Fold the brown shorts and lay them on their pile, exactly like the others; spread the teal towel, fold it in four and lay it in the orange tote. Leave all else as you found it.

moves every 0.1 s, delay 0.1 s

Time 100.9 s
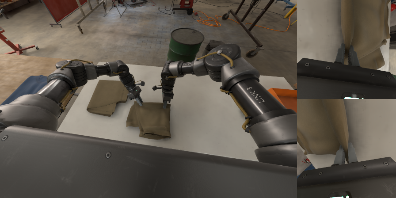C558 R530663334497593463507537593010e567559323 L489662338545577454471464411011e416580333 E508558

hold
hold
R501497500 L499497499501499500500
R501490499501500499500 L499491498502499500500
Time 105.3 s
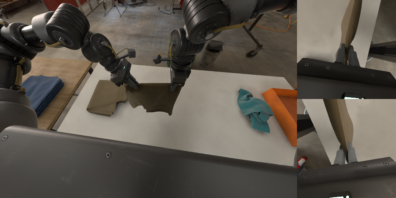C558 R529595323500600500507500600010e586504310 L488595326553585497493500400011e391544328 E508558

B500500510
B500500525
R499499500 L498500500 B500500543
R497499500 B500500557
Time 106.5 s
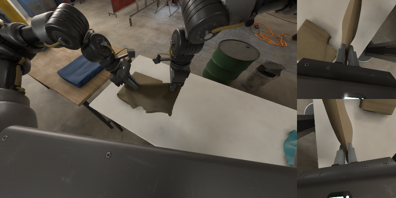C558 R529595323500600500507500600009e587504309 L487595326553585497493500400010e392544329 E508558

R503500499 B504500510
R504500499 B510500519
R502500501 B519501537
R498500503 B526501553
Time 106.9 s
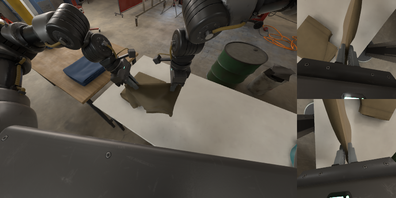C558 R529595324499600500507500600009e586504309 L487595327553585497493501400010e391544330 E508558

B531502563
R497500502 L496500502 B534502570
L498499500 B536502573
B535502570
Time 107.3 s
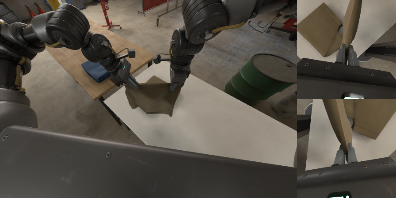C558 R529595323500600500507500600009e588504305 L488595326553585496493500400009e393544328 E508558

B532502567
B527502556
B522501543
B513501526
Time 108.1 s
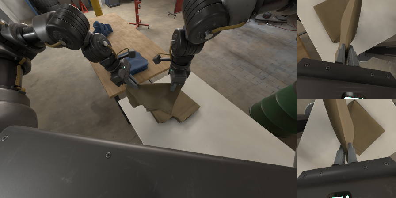C558 R529595323500600500507500600009e586504310 L488595326553585497493500400009e390544328 E508558

hold
L499501502
R500500500
hold
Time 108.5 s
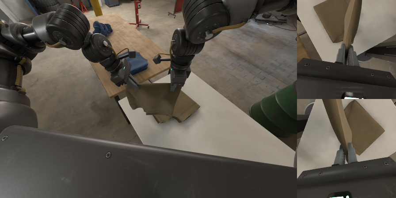C558 R529595323500600500507500600009e586504309 L488595326553585496493500400009e391544328 E508558

hold
hold
hold
hold
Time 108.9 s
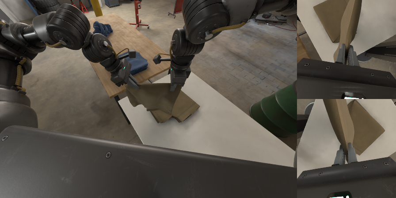C558 R529595323500600500507500600009e586504310 L488595326553585497493500400009e391544328 E508558

hold
L500499499
hold
hold
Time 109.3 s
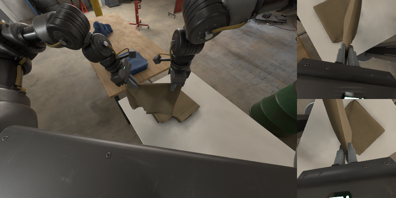C558 R529595323500600500507500600009e586504310 L488595326553585497493500400009e391544328 E508558

hold
hold
hold
hold
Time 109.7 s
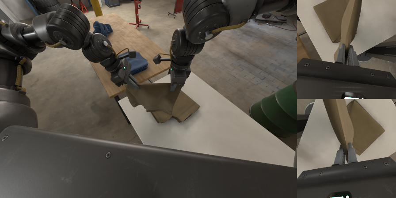C558 R529595323500600500507500600009e586504310 L488595326553585497493500400009e391544328 E508558

hold
hold
hold
hold
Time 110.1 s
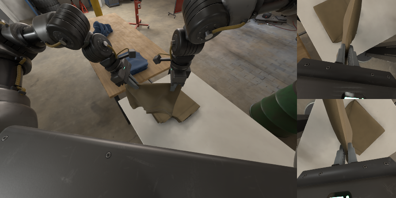C558 R529595323500600500507500600009e586504310 L488595326553585497493500400009e391544328 E508558

hold
hold
hold
hold
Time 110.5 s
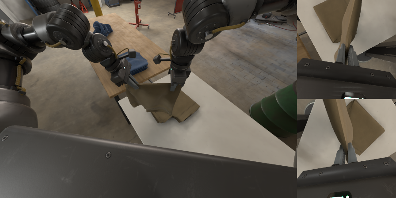C558 R529595323500600500507500600009e586504310 L488595326553585497493500400009e391544328 E508558

hold
hold
hold
hold
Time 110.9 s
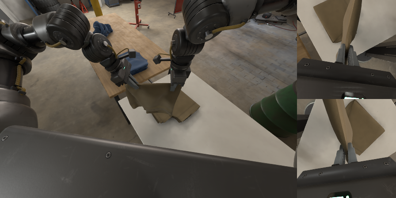C558 R529595323500600500507500600009e586504310 L488595326553585497493500400009e391544328 E508558

hold
hold
hold
hold
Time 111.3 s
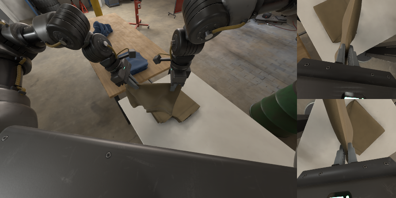C558 R529595323500600500507500600009e586504310 L488595326553585497493500400009e391544328 E508558

hold
hold
hold
hold
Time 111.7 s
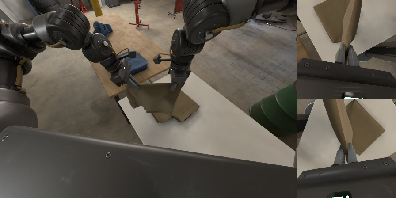C558 R529595323500600500507500600009e586504310 L488595326553585497493500400009e391544328 E508558

hold
hold
hold
hold
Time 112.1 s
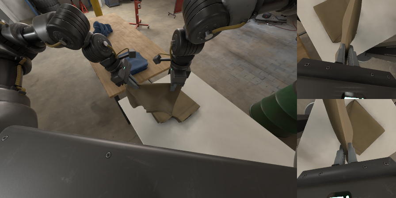C558 R529595323500600500507500600009e586504310 L488595326553585497493500400009e391544328 E508558

hold
R506499500500498500500 L505499498500498500500
R513499501500496499500 L512499496500496500500
R522499502500494499500 L521499494500494500500
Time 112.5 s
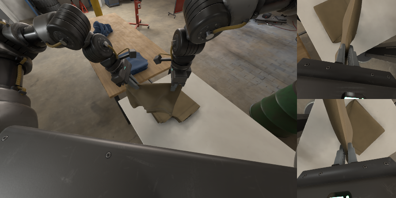C558 R531595323500600500505500600009e587504310 L489595326553585497495500400009e392544328 E508558

R529500503500493498500 L527500493500493500500
R531500503500492498500 L529500491500492500500
R530500503500491498500 L529500491500492500500
R528499503500491498500 L528500491500492500500
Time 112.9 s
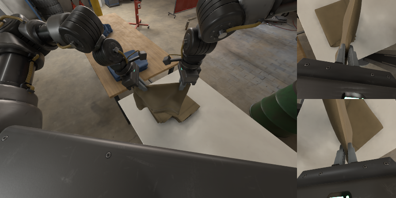C558 R541595325502600500496500600009e593504307 L499595323553585502505500400009e402543333 E508558

R527500503500491498500 L527500490500492500500
R527500502500491498500 L528500489500491500500e540481508
R527500502500491498500 L528500489500491500500e540474505
R526499502501492497500 L528499489500491500500e542476503
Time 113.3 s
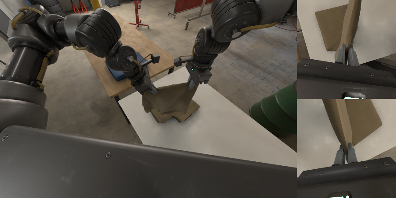C558 R552595326505600501483500599009e602504304 L511595319553585509516500401009e418539338 E508558

R524500501501491498500 L527500489500491500500e543484502
R523500501501490498500 L526500489500491500500e545485500
R523501501500490498500 L526501489500490500500e546479496
R523501501500490498500 L527501488500490500500e547474492
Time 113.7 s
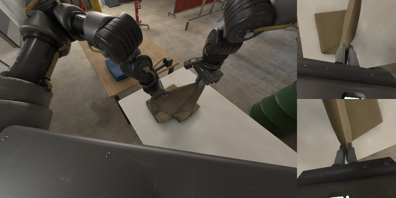C558 R562596327507600503471500596009e608504301 L522596315551585515528500404009e435531339 E508558

R522502501501490498500 L527502488500490500500e547478490
R521501501501489498500 L527501488500490500500e547482488
R520502501501489498500 L526502487500489500500e549480484
R519503501501490498500 L525503487500490500500e547476479
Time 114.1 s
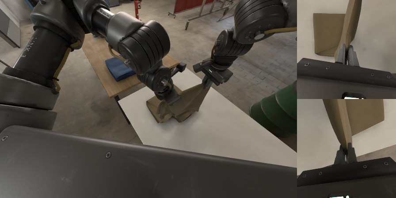C558 R570596328509599504458500591009e613504298 L533596311548585522542499409009e454522335 E508558

R519503500501490498500 L525503487500490500500e545480478
R519504499501490498500 L525504486500490500500
R517504500501490498500 L524503486500490500500
R513503500500491498500 L520503488500492500500
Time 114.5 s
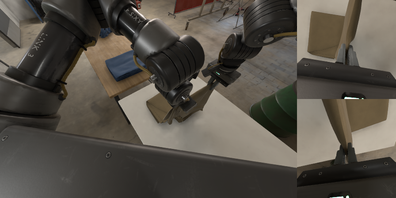C558 R578598328511599507446500584009e619506295 L543598305545585528554499416008e472515327 E508558

R510502500500493499500 L514502492501494500500
L507501495
hold
hold
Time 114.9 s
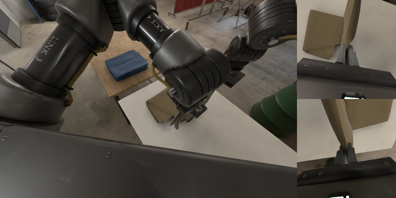C558 R582599328511599508439500580009e622507293 L548599303542585532560500420008e483514321 E508558

hold
R500499500
hold
hold
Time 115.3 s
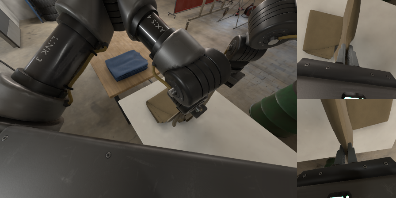C558 R582599328511599508440500580009e622507293 L549599302542585532560500420008e483514321 E508558

R501499499
hold
hold
hold
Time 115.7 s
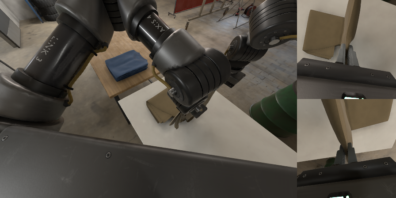C558 R582599328511599508440500580009e622507293 L549599302542585532560500420008e483514321 E508558

hold
R498503502500500499500 L498502502499500499500
R495506505 L495506505
R492511510500500498500e487503513 L492511509498500499500
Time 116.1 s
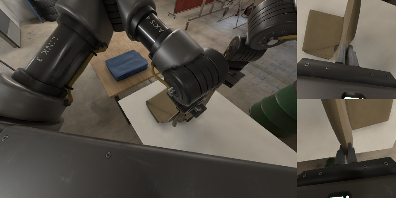C558 R582599328511599508440500580009e622507293 L548599303543585532560500420008e483515322 E508558

R490514513500500498500e483505516 L490515512498501499500
R490516514500500497500e482508518 L489516514498502498500
R490516514e483510517 L489516514498502498500
R490516513500500498500e483510517 L489516513498501498500
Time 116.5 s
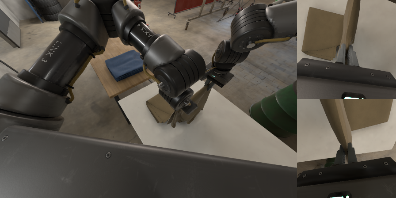C558 R578605333514599508440503580009e616509299 L545605308545584528558496419008e477521327 E508558

R490516513500500498500e483510516 L490516512498501499500
R490516513500500498500 L490516512498502499500
R490516513 L489516513497502498500
R489516513500499498500 L489516514497502498500
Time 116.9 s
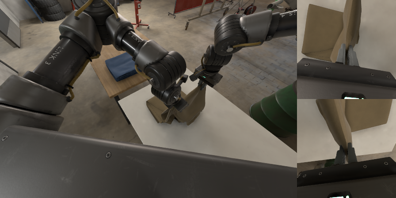C558 R574612338517598507441504580009e609514306 L541612313547584525556493418008e467530334 E508558

R489516513 L489516514497501498500
R490516513 L489516513498502498500
R491516513499500499500 L489516512498502498500
R490516513 L490516512498502498500
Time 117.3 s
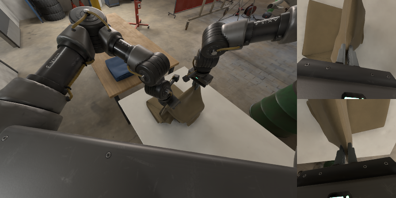C558 R570619343518598507440505580009e603519311 L536619318550584520554488416008e456540338 E508558

R490516514499500498500 L490515513497501498500
R490515514 L489515514497502498500
R489515513499500498500 L488515513497502498500
R489515513499500498500 L489515513497502497500e471518500
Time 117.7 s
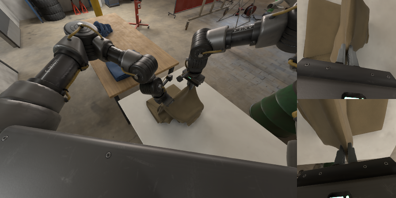C558 R566625349520598505441508580009e595524316 L532625324553583516551484416008e444549340 E508558

R490515513499500498500 L489515513497502497500
R490515514499501498500 L489515514497503497500
R490515514 L489515513497503498500
R490515513499500498500 L490515513497502498500
